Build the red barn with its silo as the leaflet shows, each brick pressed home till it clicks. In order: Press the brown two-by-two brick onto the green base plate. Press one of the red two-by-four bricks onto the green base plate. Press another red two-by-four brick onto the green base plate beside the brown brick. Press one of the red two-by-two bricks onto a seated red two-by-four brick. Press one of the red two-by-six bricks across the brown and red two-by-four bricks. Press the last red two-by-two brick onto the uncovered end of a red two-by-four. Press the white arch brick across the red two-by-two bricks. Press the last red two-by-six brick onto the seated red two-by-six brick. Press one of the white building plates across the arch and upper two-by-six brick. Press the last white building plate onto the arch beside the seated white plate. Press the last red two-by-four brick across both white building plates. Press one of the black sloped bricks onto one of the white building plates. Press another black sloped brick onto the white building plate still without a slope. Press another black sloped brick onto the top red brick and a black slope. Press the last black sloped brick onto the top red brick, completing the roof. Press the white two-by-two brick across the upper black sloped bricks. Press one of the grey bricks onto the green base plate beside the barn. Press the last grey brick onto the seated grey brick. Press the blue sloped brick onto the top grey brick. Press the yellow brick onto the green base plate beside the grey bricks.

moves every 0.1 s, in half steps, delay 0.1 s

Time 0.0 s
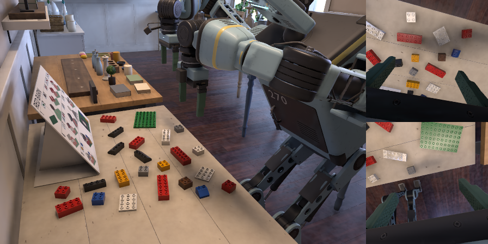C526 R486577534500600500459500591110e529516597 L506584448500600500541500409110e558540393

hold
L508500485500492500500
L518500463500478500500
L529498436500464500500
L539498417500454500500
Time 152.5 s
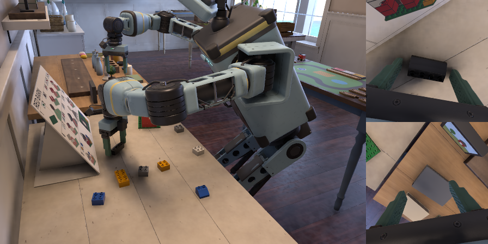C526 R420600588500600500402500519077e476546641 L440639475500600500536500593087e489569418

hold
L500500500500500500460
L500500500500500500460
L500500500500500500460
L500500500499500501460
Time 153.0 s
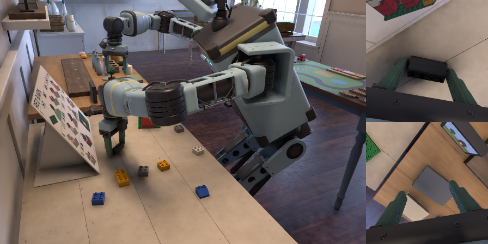C526 R420600588500600500402500519077e476546641 L439639475500600500536500593065e489569418

L500500500500500500490
L500500500500500500490
L500500500500500500490
hold
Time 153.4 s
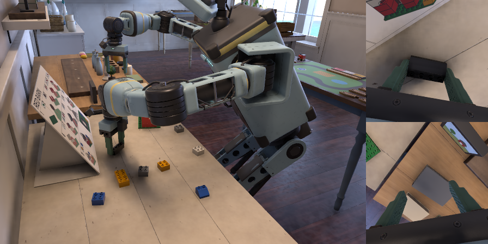C526 R420600588500600500402500519077e476546641 L439639475500600500536500593063e489569418

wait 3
L498472504500492500500
L500446508500482500500
L500438518499464499500e492464509
L500444527499446499500
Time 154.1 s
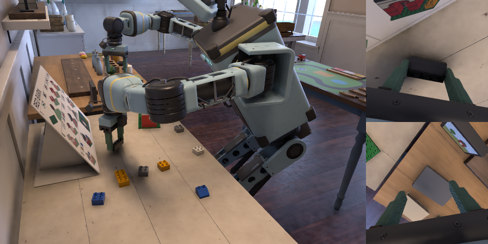C526 R420600588500600500402500519077e476546641 L439633476500600500530500595063e488566418

L500452533500436500500
L500462533500432500500
L500466533501430499500
L500466533501430499500
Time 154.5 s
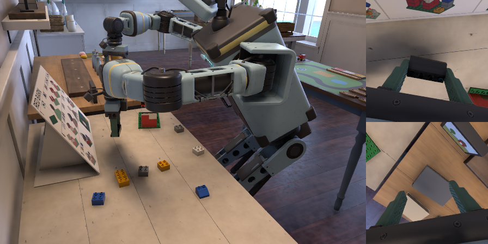C526 R420600588500600500402500519077e476546641 L439623482500600500486500599063e486561422

L501468534500430500500
L501468534500430500500e487476525
L498466534500430500500e487472528
L500468533500430500500
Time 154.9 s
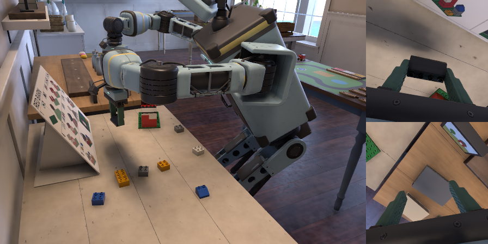C526 R420600588500600500402500519077e476546641 L439616489500600500439500579063e483557427

L500468533500430500500
L501470531501434499500
L500474527501446499500
L499482520500460500500
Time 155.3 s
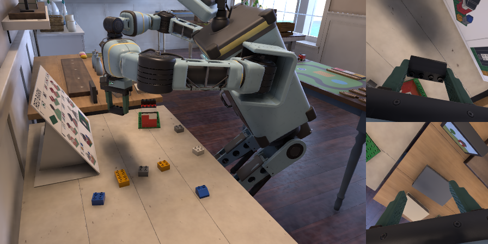C526 R420600588500600500402500519077e476546641 L439609496500600500408500539063e481553432

L500490508500478500500
L500496503
hold
hold
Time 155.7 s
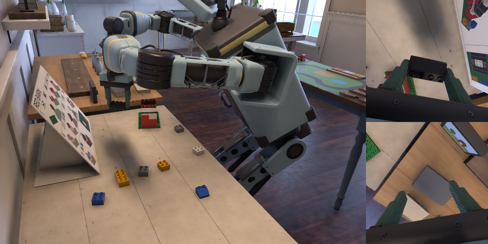C526 R420600588500600500402500519077e476546641 L439606499500600501402500521063e480551434

hold
B499497502
B497493505
B494488509
B492483512
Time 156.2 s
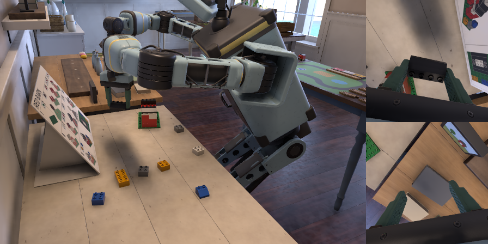C526 R420600588500600500402500518077e476546642 L440606500500600501402500520063e481551435

B491478515
B489474518
B488471520
B486468522
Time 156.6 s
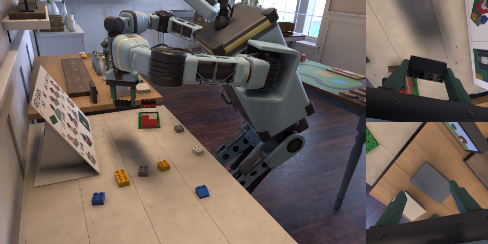C526 R420600591500600500401500513077e474546647 L445606504500600501401500516063e488551441

B485465524
B485463526
B485463527
B484463527
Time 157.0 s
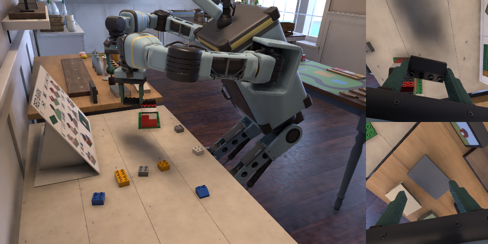C526 R421600596500600500400500506077e470546655 L451606511500600501400500508063e499551451

B484462526
B485463525
B485465524
B486468523
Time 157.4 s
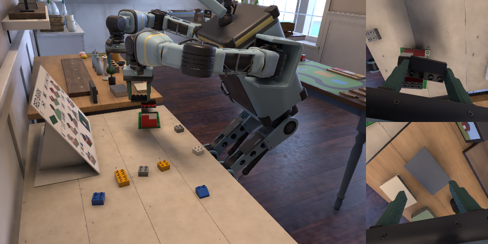C526 R420600602500600500400500498077e465546664 L457606519500600500400500501063e510551462

B488471521
B489474518
B491478515
B493483512
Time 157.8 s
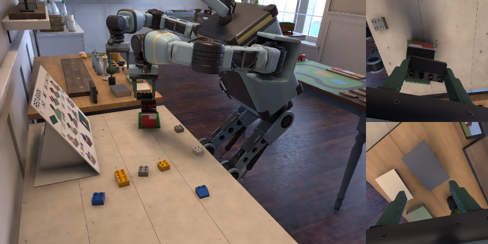C526 R420600606500600500400500492077e460546671 L462606525500600500400500495063e518551472

B494487509
B496492506
hold
hold
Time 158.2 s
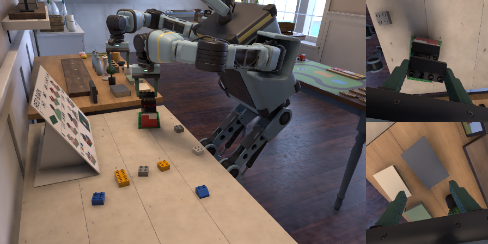C526 R419600607500600500401500490077e458546674 L463606528500600500400500492063e521551477

L500502497
L501510501
L501518504
L500514503
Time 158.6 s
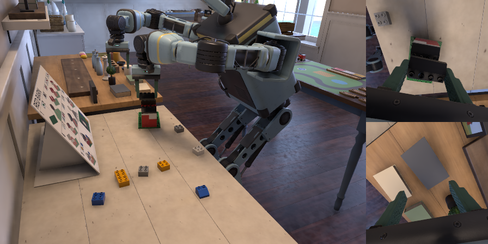C526 R419600607500600500401500490077e458546674 L463608527500600500400500492063e521552477

hold
hold
hold
L505506503497494500500
L510512505497488500500
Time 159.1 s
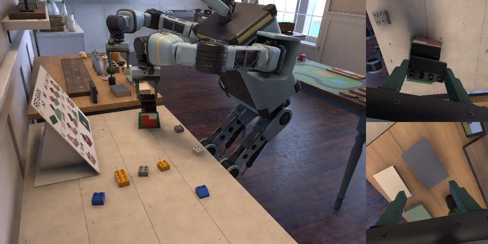C526 R419600607500600500401500490077e458546674 L463609528500600500400500492063e521553477

L507518505499492501500
L504524502
L501522501
L500514503
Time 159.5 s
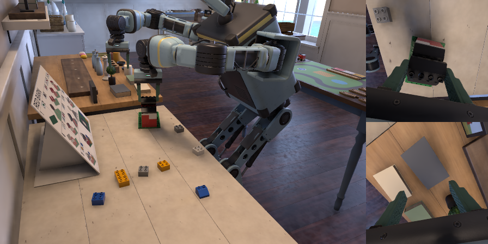C526 R419600607500600500401500490077e458546674 L465612529499600499401499487063e521554477

L498508504
L499508501
L500512500
L500516500
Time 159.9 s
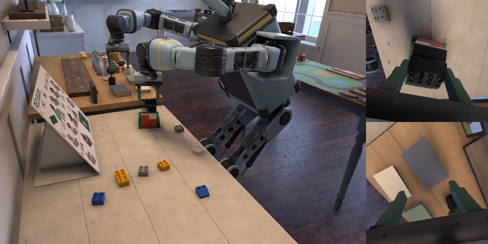C526 R419600607500600500401500490077e458546674 L465615529499600499401499487063e521555477

L500522500
L500532500
L500536500
L500534500
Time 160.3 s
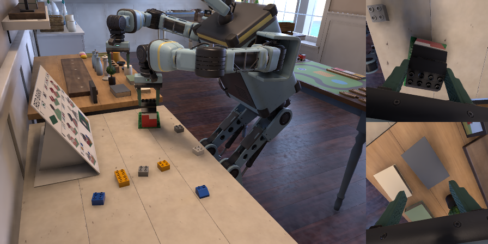C526 R420600607500600500401500490077e458546674 L465617529499600499401499487063e521556477

L500522500
L500508500
L500504500
hold
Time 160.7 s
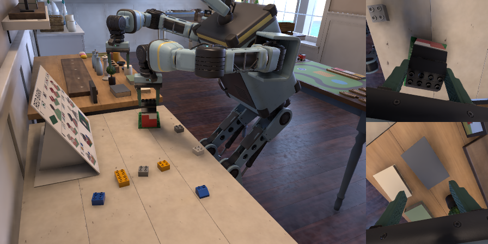C526 R419600607500600500401500490077e458546674 L465617529499600499401499487063e521556477

hold
hold
L500504500500500500515
hold
hold
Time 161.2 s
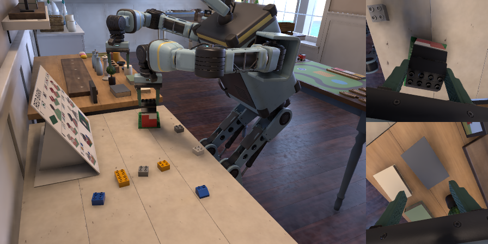C526 R419600607500600500401500490077e458546674 L465617529499600499401499487063e521556477

hold
R500496500 L500496500
R497480500 L501472499
R496462498 L506450495500502500500
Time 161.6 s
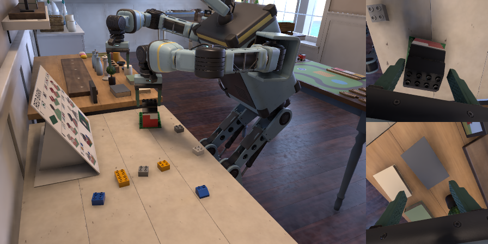C526 R419600607500600500401500490077e458546674 L465617529499600499401499487078e521557477

R496446498 L518448481500510500500
R494438500 L533460465500520500500
R496446498 L551488446501530499500
R496460498 L562514434500536497477
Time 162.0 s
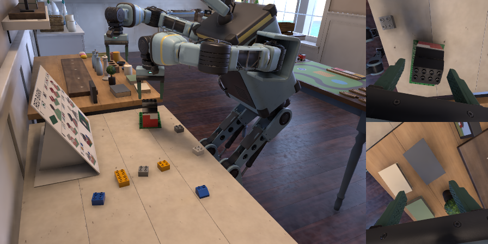C526 R418589607500600500401500490077e458543673 L468607525499600499400499495078e525552473

R497478500 L568530429499540499500e571510439
L568532429500540500500
L568534429500540500500
L569536427500540497500
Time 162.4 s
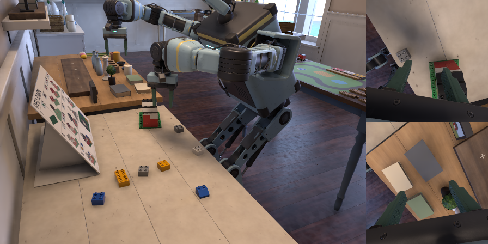C526 R417583607500600500401500490077e458540672 L482611511499600499403499523055e540554460

L568532429499540499500
L568532429500540500500
L568532429500540500500
L568532429500540500500
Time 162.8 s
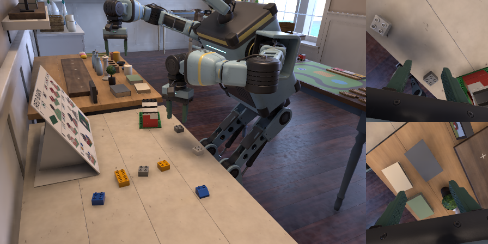C526 R418584607500600500401500490077e458540672 L497619495499600499414500551055e559559450

L566532430500540500500
L564530434499538499500
L553524445499532499500
L538518461500524500500
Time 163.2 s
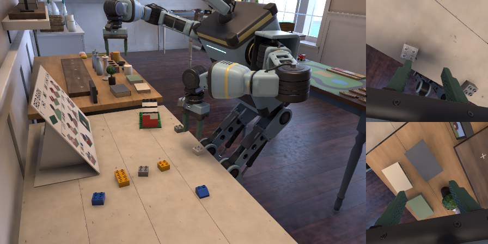C526 R418584607500600500401500490077e458540672 L512626480499600499432500573055e580563446

L520510480500512500500
hold
hold
hold
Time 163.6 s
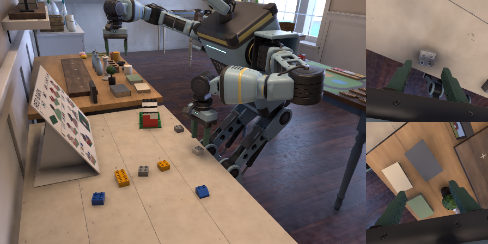C526 R418584607500600500401500490077e458540672 L517628475500600500440500580055e587563446

L497518494
L495536491
L496542493501500499500
L497536497
